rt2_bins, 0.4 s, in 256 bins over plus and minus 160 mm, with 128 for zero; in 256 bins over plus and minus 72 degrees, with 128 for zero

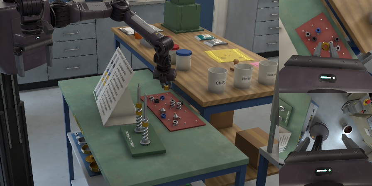R 396 -199 468, 0 0 -100, 0 -100 0, 110. L 405 623 126, -15 48 -87, 95 31 0, 26. Base. Camera 1398 -1026 924, -53 75 -40, 82 58 0

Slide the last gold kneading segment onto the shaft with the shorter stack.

0 128 128 128 128 128 128 0 161 72 164 128 128 109 218 128 128 128
